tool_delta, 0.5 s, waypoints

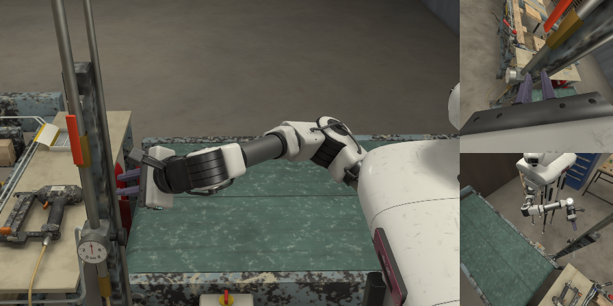R -214 619 910, -76 46 46, 2 -69 73, 18. Camera 1117, 0 52 86, 100 1 0

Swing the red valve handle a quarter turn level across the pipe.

R580582466542506549498
